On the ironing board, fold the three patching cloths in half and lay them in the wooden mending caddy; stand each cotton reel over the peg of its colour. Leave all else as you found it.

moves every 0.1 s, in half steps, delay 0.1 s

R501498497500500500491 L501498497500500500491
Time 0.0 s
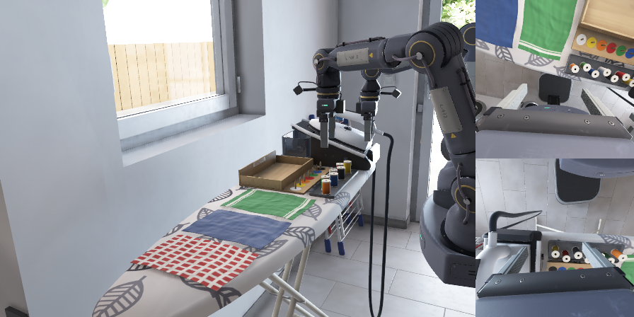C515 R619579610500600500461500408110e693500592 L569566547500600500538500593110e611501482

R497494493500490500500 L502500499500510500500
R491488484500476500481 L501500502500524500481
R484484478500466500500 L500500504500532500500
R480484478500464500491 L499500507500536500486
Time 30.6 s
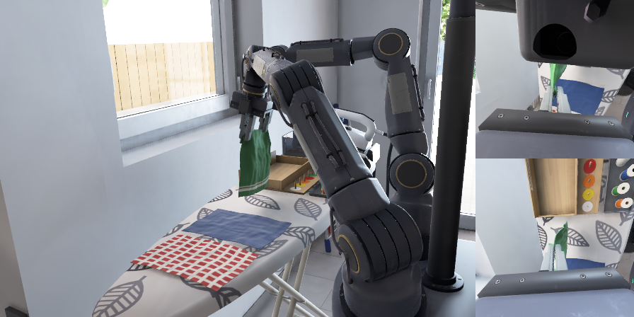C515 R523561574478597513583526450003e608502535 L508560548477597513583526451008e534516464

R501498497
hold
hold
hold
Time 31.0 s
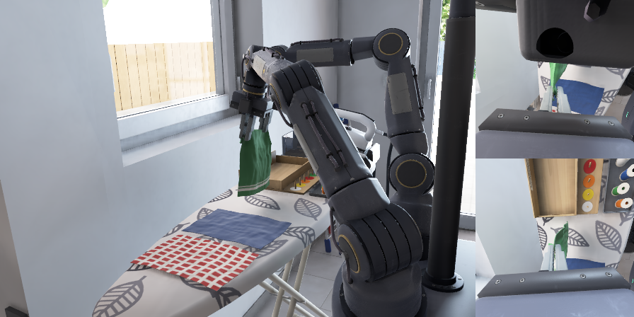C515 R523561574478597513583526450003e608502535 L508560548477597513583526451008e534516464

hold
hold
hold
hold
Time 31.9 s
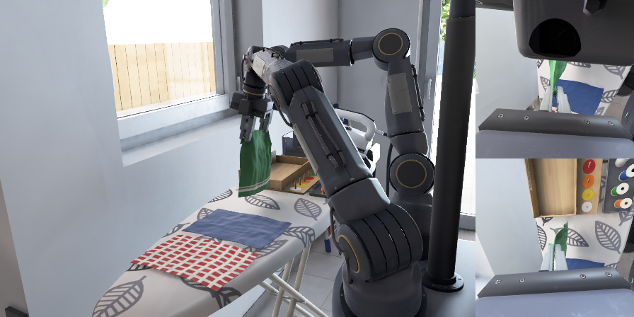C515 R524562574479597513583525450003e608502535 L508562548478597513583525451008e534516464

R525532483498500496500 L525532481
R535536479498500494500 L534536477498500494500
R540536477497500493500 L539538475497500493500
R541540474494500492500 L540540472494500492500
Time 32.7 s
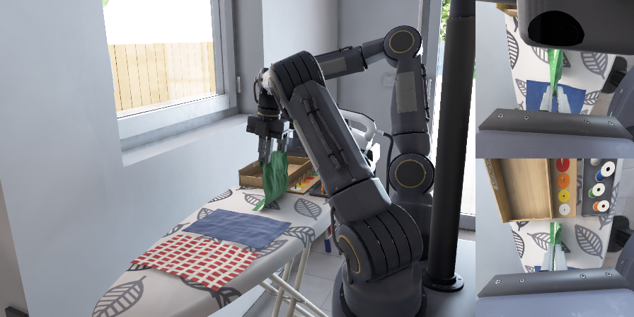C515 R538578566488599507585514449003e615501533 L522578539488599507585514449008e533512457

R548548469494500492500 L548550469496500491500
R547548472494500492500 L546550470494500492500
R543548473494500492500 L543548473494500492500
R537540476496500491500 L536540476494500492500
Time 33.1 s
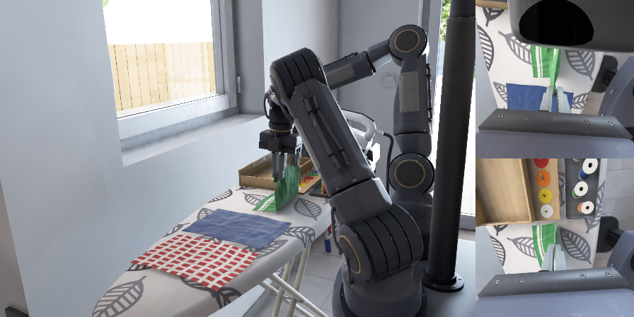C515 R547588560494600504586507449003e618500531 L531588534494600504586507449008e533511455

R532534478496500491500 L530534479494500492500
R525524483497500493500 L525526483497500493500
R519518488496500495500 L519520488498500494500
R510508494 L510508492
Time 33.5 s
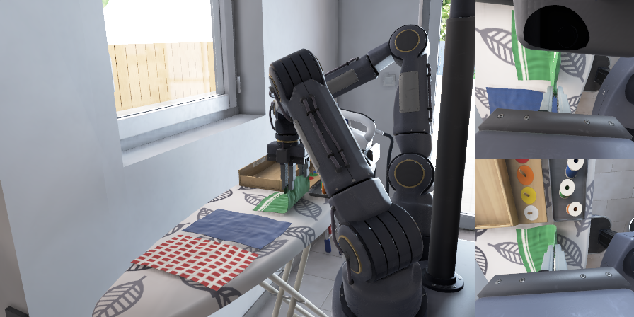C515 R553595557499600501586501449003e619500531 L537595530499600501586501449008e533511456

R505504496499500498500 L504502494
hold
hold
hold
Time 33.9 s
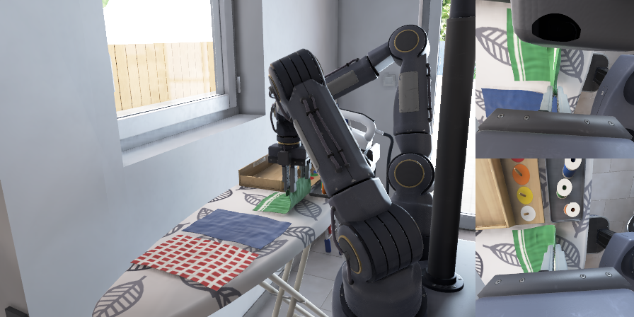C515 R554596556500600500586500449003e619500532 L538596530500600500586500449008e533511456

R493498503 L494498502
R484500509 L487502510
R476510515 L475510517
R469520519 L467520520
R464528522 L464528522
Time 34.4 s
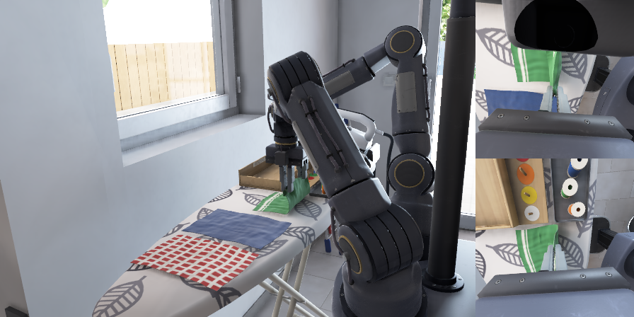C515 R551597558500600500586500449003e615501533 L535597532500600500586500449008e532513457

R464532524 L466534523
R468536522 L470538521500500500500
R472540521 L472540521
R477540516 L475538517
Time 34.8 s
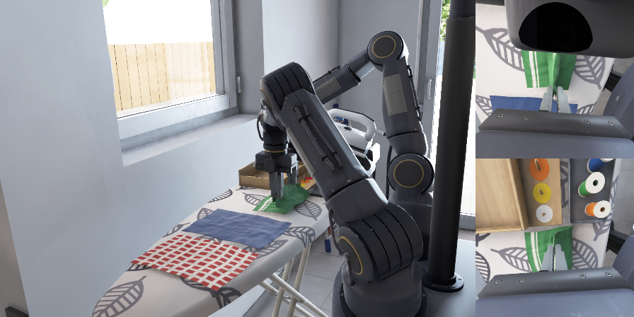C515 R544604563500600500586500449003e606504539 L528604537500600500586500449008e529518463

R481536512 L481536512
R490530506 L490532506
R494524502 L494524502
R499512498 L497512499
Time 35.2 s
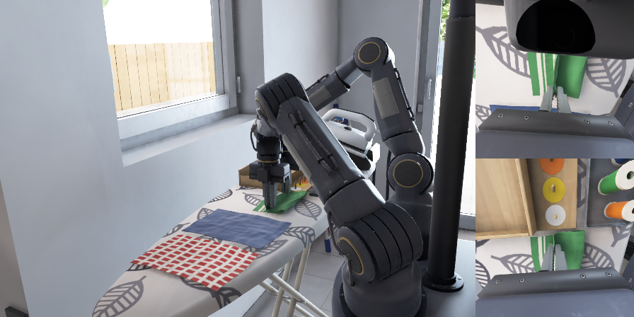C515 R540611567500600500586500449003e599507543 L524612540500600500586500449008e527523467

R499504498500500500510 L498504496500500500504
R501500497500500500509
hold
hold
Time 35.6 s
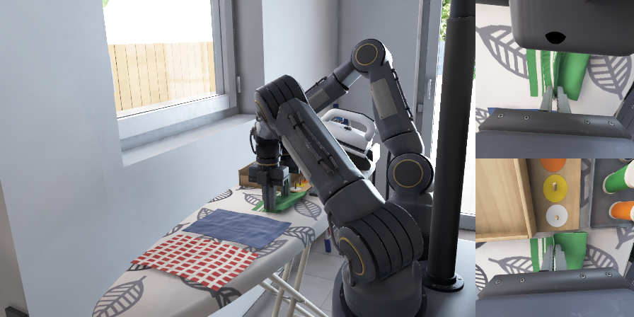C515 R539613567500600500586500449003e598508544 L524613540500600500586500449008e526524468

R499498498500500500504 L501500497500500500504
L499498498
R496496500500500500510 L496498502500500500505
R494498500 L494498502
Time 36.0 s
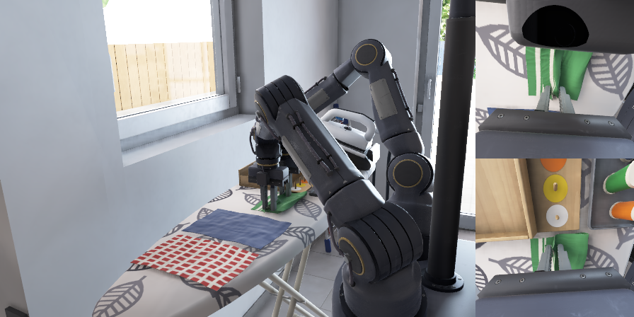C515 R539613567500600500586500449014e598508544 L524613540500600500586500449017e526524468

R494498500500500500505 L494500502502500499505
R494498500 L496498500
R494496500501500502505 L496498500500500500505
R494498500 L494498502
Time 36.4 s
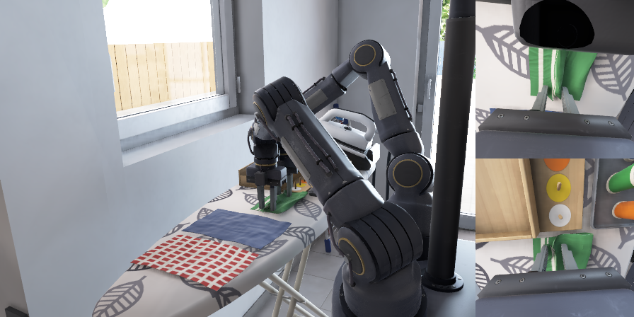C515 R538613568500600500586500449027e597508545 L522614541500600500586500449027e526525468

R494498502500500500505 L494500502500500500505
R494498502 L494498500
R494498500502500499505 L496498500500500500505
R496498500 L496498500
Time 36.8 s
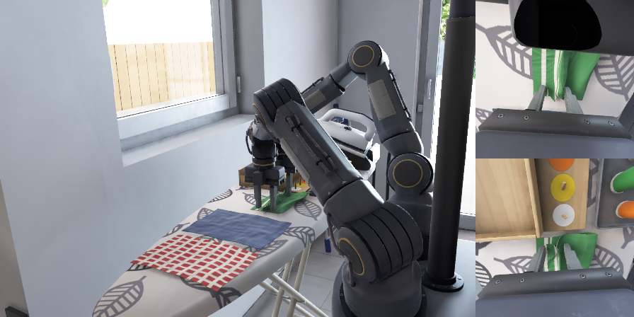C515 R537613568500600500586500449037e596509545 L521614542500600500586500449037e525526469

R496498500500500500505 L496498500500500500505
R496498502 L494498500
R496500502 L496498502
R496498500 L496498502
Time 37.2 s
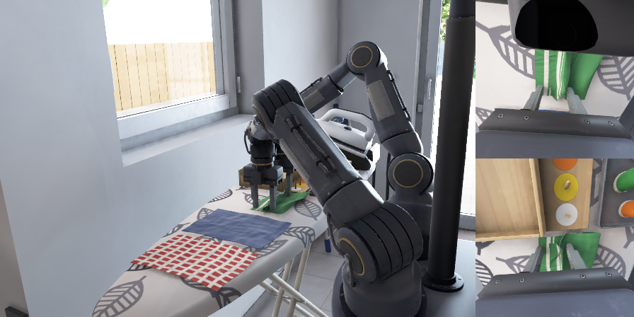C515 R536613569500600500586500449047e595509545 L520613543500600500586499449047e525526469

R496498500
L497500499
hold
hold
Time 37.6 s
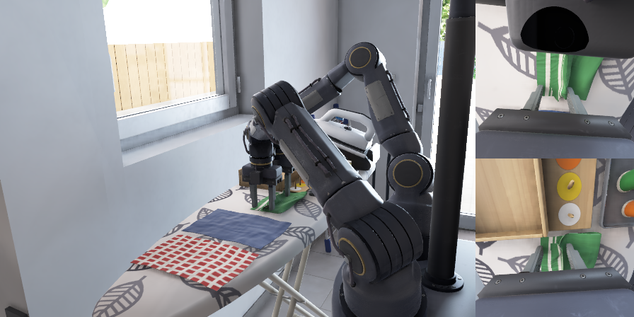C515 R535613569500600500586500449047e595510546 L519613543501600500586499449047e525527470

hold
R502472495 L501470493
R502446490500500500497 L501442487501500502497
R501426478 L500422474
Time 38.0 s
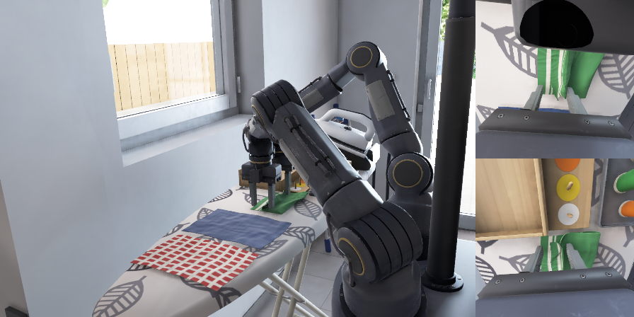C515 R535610569500600500586500449047e595509545 L519610543500600500586499449047e525526469

R501422465502500499496 L498420460500500500496
R500424448 L497424441
R500434433 L497434425500500500500
R502450423500500500500 L497452416
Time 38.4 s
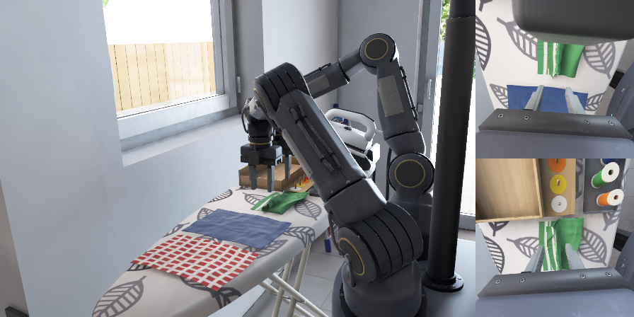C515 R535595562500600501586500449043e602505539 L519595534500600500586500449043e526517460

R501460419500500500497 L496462413500500500497
R501472424 L496474419
R501482435 L497482432
R501490450 L498490449
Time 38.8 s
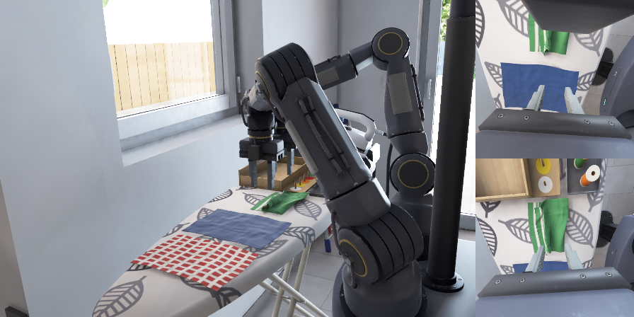C515 R535588546500600501586500449040e607502534 L518588518500600501586501449040e526508444

R501494465 L500492463
R502496484 L501496482
R501498493498500501497 L501498493500500500497
R501498497500500500497
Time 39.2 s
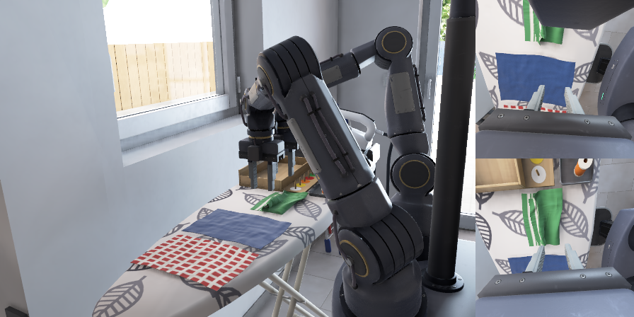C515 R535587541500600501586500449040e608501533 L518587511500600500586500449040e526505437

R502500499500500500497
L501498497500500500497
hold
hold
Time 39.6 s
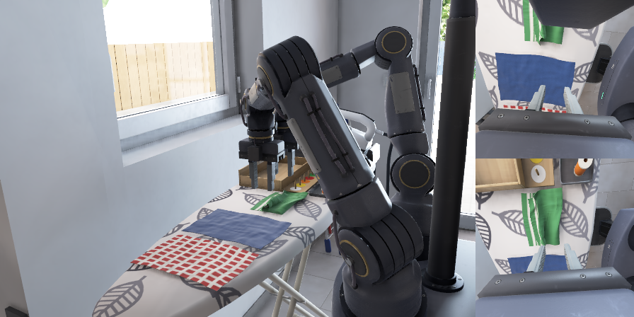C515 R535587541500600500586500449037e608501533 L518587511500600500586500449037e526505437

hold
R497504473 L494506476
R491510447 L488514451501502502500
R487520427 L484522431
R486528421501502502500 L484528425500504500500
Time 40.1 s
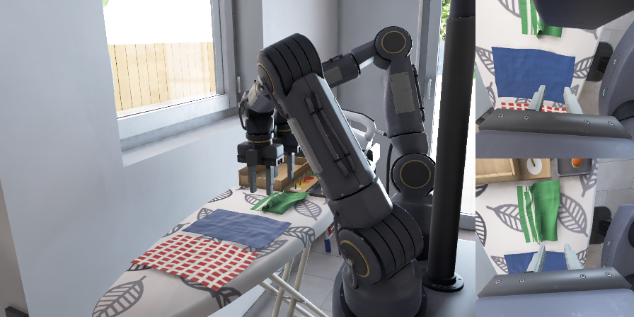C515 R533589534500600500586500449037e607501533 L516589505499600500585501448037e526505433

R487538423 L484538426
R488548425 L483548429500504500500
R490558435 L485558439500504500500
R492562449 L491564452
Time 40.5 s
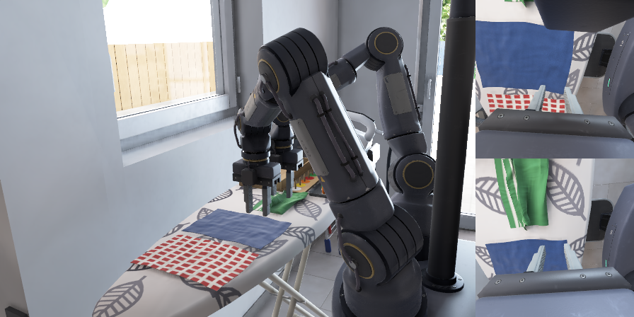C515 R531597519500600501586501448037e600501531 L512598491500600501584501446037e526503423

R494564466 L495564467
R498558479498502501500 L499558481500502500500
R500546489 L498546490
R502530495 L500530496
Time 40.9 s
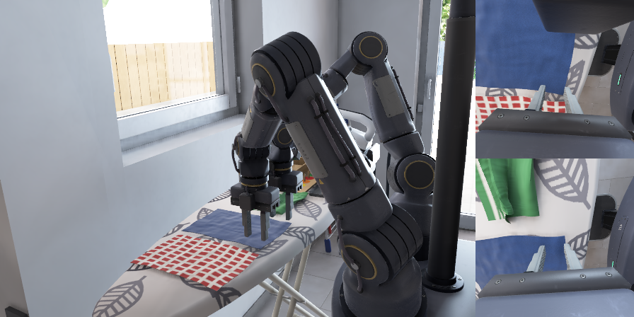C515 R529610513500600500585500447037e590503531 L511610485500600500583500445037e524504423

R502514499 L502512499
hold
R502498499
hold
hold
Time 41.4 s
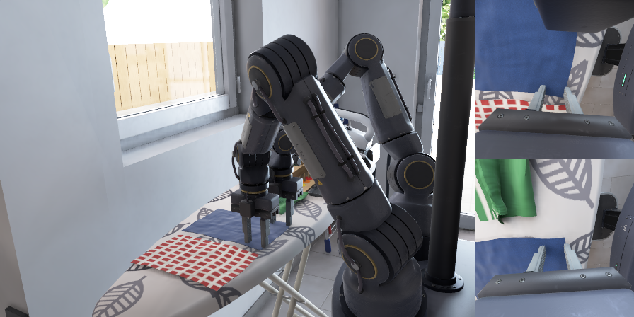C515 R529613512500600500585500447037e587504531 L511613485500600500583500445037e522505425

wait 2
R501500502
hold
L501500502
hold
L502498499
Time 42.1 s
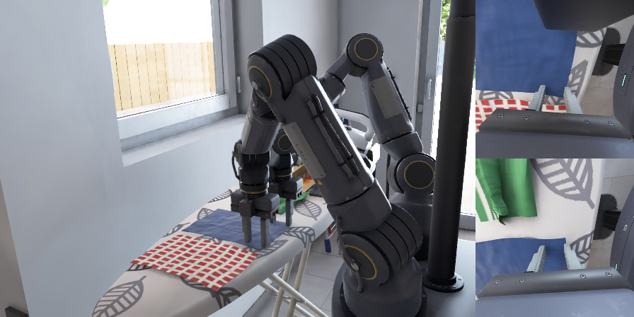C515 R529613513500600500585500447037e587504531 L511613485500600500583500445037e522505425

R502502499 L502502499
R502506499 L502508499
R502510499 L502512499
R502508499 L501508497
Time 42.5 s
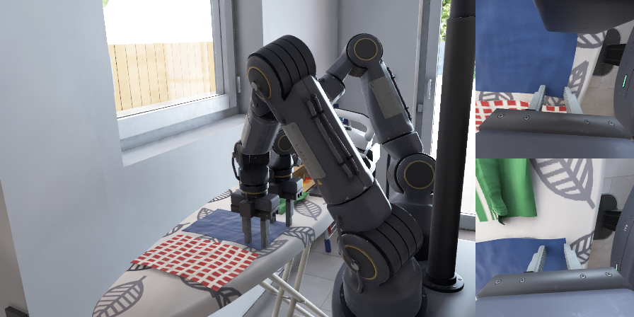C515 R529614513500600500585500447037e587505531 L511614485500600500583500445037e522505426

R502506499 L501508497500500500497
R502506499500500500497 L501506497500500500509
R502506499500500500493 L501504497500500500504
R502504499
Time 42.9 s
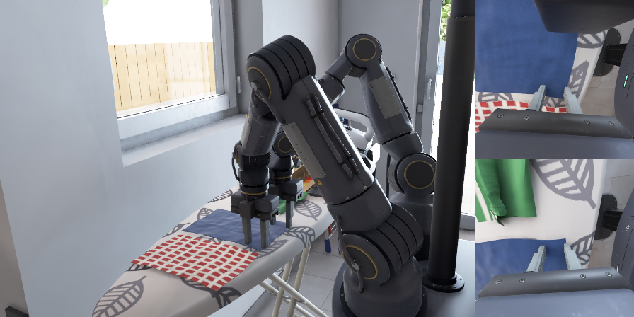C515 R529614513500600500585500447037e586505531 L511614485500600501583500445037e522505426

R502504499500500500490
hold
R502502499500500500509
hold
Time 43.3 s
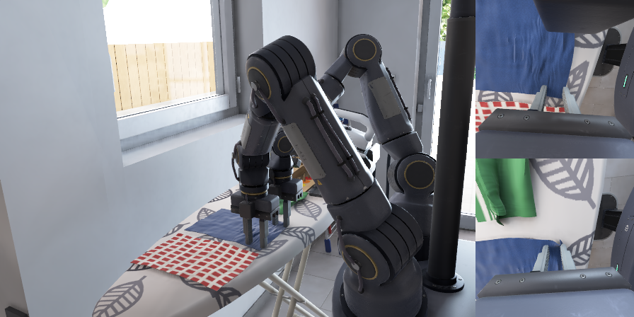C515 R529614513500600500585500447022e586505531 L511614485500600501583500445031e522505426

hold
L502502499
hold
L501504497
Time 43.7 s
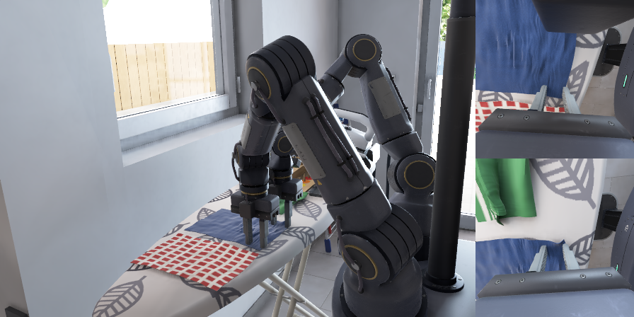C515 R529614513500600500585500447031e586505531 L511614485500600500583500445031e522505426

R502504499501500502495 L501504497500500500495
hold
hold
hold
hold
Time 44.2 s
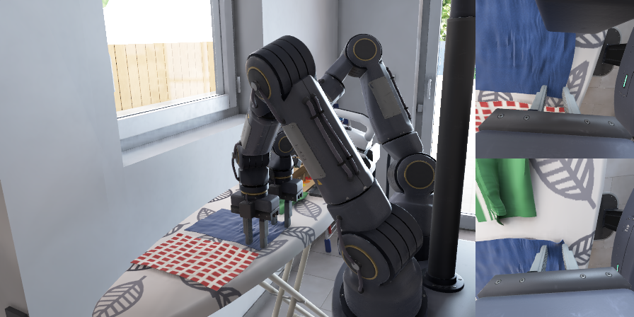C515 R529614513499600500585500447026e586505531 L511614485500600501583500445027e522505426

hold
R502502499500500500495 L502504499500500500495
hold
R500504500
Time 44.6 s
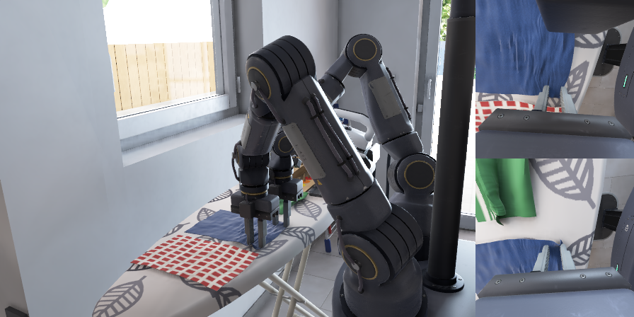C515 R529614512500600500585500447022e586505531 L511614485500600501583500444022e522505426

hold
R500504500502500499495 L501504497500500500495
hold
hold
R502502499
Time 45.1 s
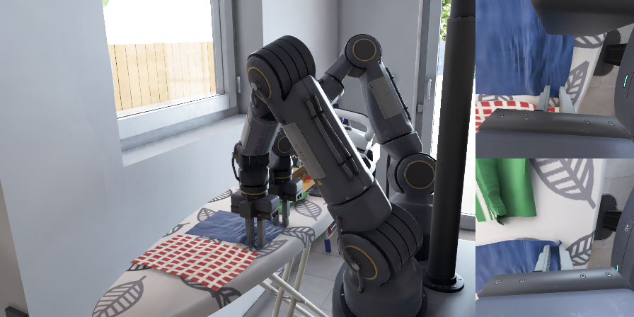C515 R529614512500600500585500447017e586505531 L511614485500600501583500444018e522505426

R502504499501500502495 L501504497498498501495
hold
L501504497500500500500
hold
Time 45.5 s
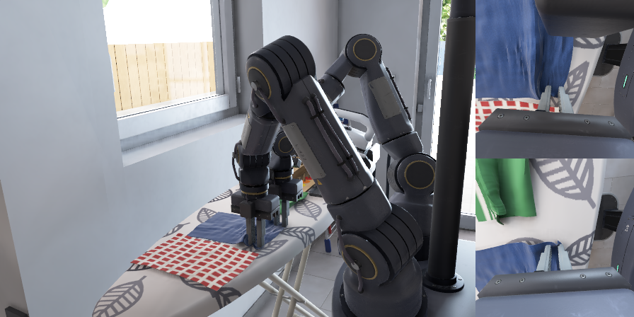C515 R529614512499600501585501447013e586505531 L511614485500600500583500445014e522505426

R503502501500500500496 L501504497500500500495
hold
R503504501
hold
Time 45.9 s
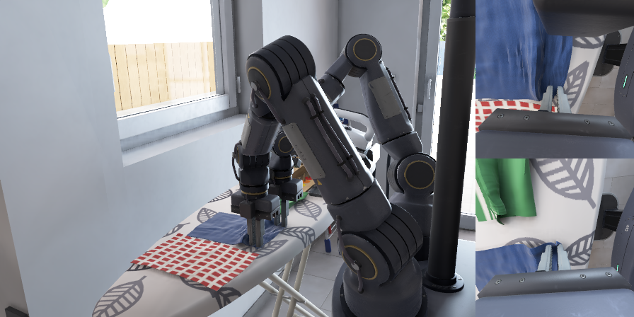C515 R529614512499600500585501447010e586505531 L511614485500600500583500445009e522505426

R503504501500500500496 L501504497500500500497
hold
L501504497500500500505
hold
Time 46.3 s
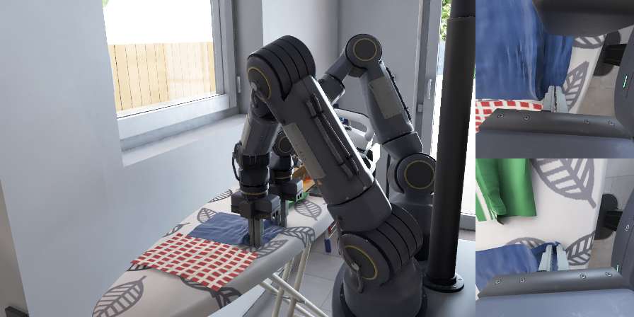C515 R529614512499600500585501447008e586505531 L511614485500600501583500445002e522505426

L501504497500500500495
hold
hold
hold
hold
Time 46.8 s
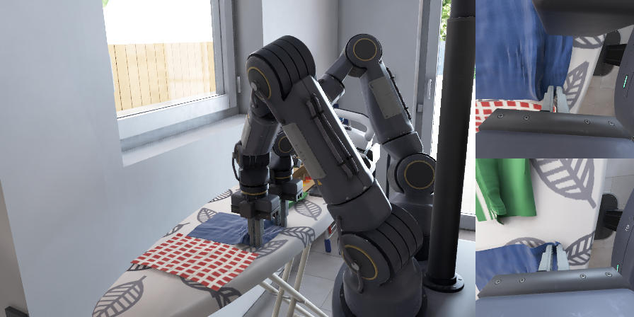C515 R529614512499600500585501447008e586505531 L511614486500600501583501444002e522505426

hold
hold
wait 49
R501498502 L497496499498498501500
R499492503 L496488500
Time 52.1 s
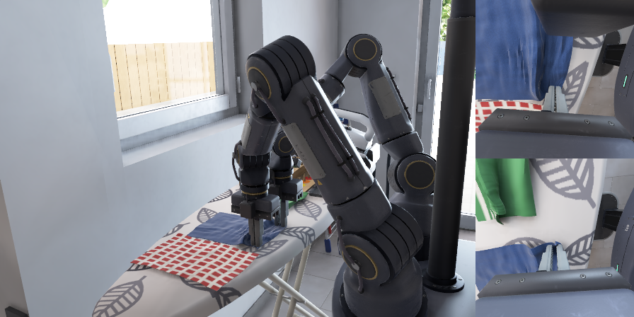C515 R529614512499600500585501448008e586505531 L511614485500600501583500444002e522505426

R495478504 L494476500
R493462505500498500495 L494462502
R493448505 L494450502500498500500
R493442505 L493442505
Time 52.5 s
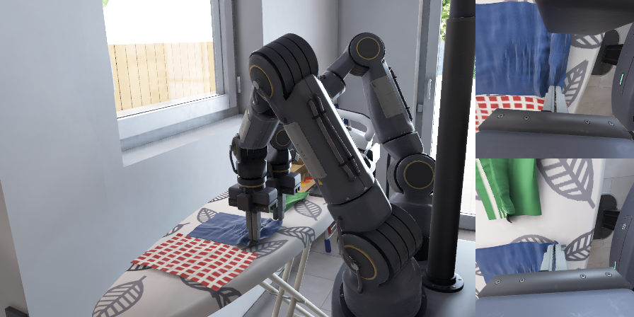C515 R528609513499600500585500448003e588504531 L510608486500600500584500445002e523505424

R493434505502500499500 L495434504500498500500
R493428503 L497426503
R496422502 L501420502500498500500
R500418500 L504420498
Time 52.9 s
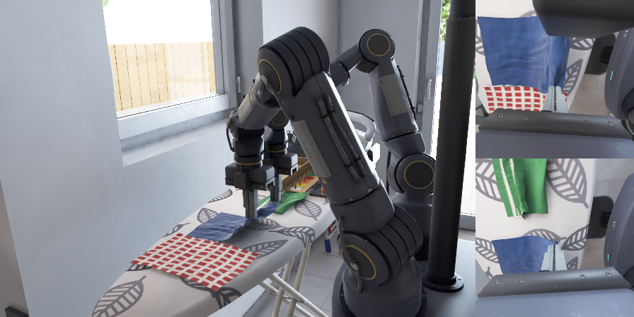C515 R526595514500600500586500448002e594502531 L508594487500600500584500446002e526502419

R506416498 L509418496498498501500
R509418496 L513418495
R510422494 L515420494500498500500
R512424493 L516426491500498500500
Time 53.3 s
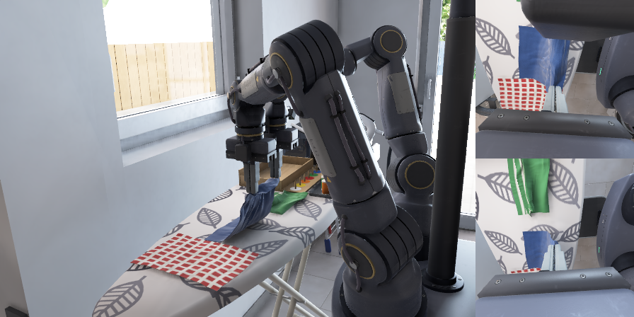C515 R527578514500600501586501448002e601500529 L510578487500600500585500447002e530500414

R514430492 L516432491
R516438491499498498500 L518438490
R514448492 L516448491500498500500
R513456490 L514456492
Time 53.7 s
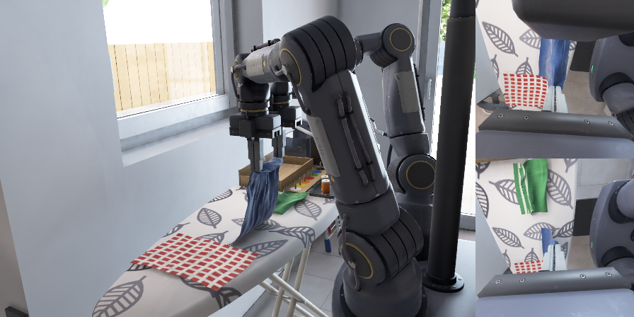C515 R529564513500600500586500449002e606499528 L513564485500600500585500448002e534499410

R510470494 L511470495500498500500
R507480497 L507480497
R504490498
hold
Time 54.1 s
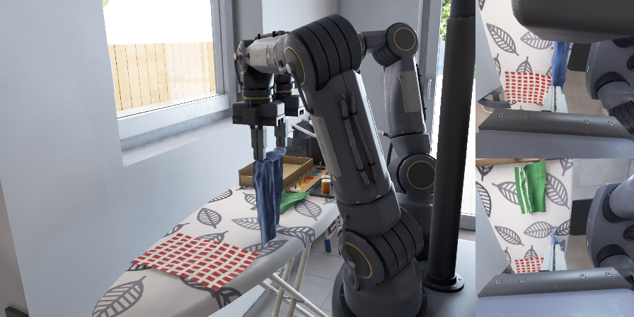C515 R531559512500600500586500449002e607499528 L515558484500600500586500449002e535499408

hold
hold
hold
hold
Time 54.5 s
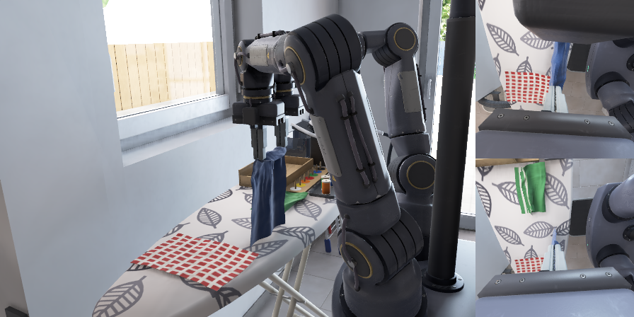C515 R531559512500600500586500449002e607499528 L515559484500600500586500449002e535499408

R504500498
hold
hold
hold
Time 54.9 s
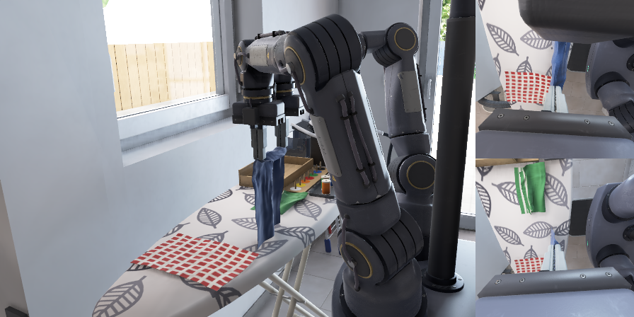C515 R531559512500600500586500449002e608499528 L515559484500600500586500449002e535499408

hold
hold
hold
hold
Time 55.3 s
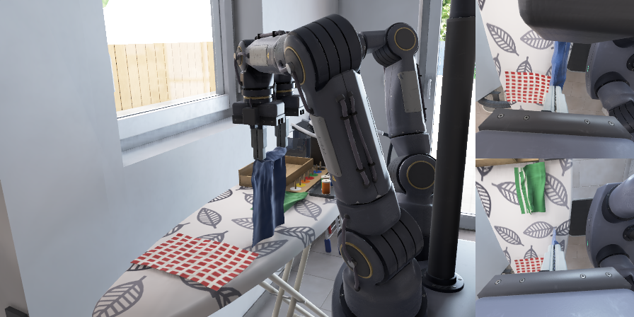C515 R531559512500600500586500449002e608499528 L515559484500600500586500449002e535499408

hold
hold
R496502502 L498502501
R492506506501500502500 L493506503
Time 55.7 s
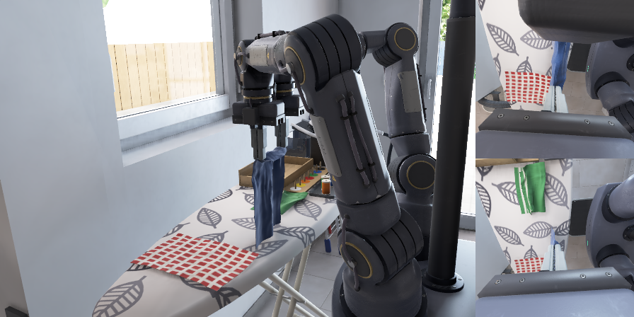C515 R531559512500600500586500449002e608499528 L515559484500600500586500449002e535499408

R482514510 L484516509
R476522515 L478524514
R469532519 L468532518
R464538522 L464538522
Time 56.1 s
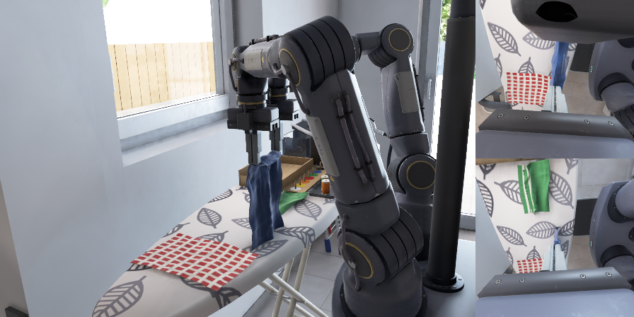C515 R527562514500600500586500449002e605499528 L511562486500600500586500449002e534499411

R460544523 L460544523500498500500
R458546524 L458546524
R457548527 L456548525
R457548527 L456548525
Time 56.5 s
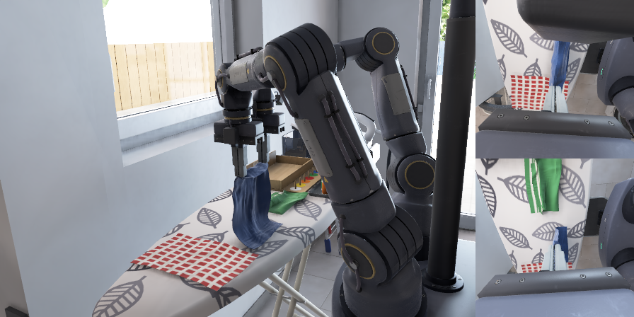C515 R518572519500600500586500449002e596501530 L502572491500600500586500450002e528501417

R455550527 L456550525
R454550526 L456550525
R458548524 L456548525
R460546523 L458546524
